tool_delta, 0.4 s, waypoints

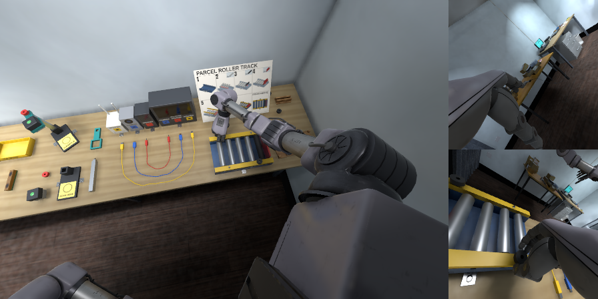R -6 847 423, -1 100 1, -32 0 -95, 32, tips 15 23 124, 23 71 125, 5 70 125, -11 40 66, -27 38 59. L -487 627 -348, 4 89 -45, 36 41 84, 96, tips 15 12 123, 26 -105 124, 5 -106 125, -16 -106 122, -40 -102 103. Base. Head -60 68. Camera 924, 0 93 38, 100 0 0

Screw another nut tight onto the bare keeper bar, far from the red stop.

R500500497499502435501t500500500i500500500m500500500r500500500l500500499 L500500500500500500500t500500500 B500500500
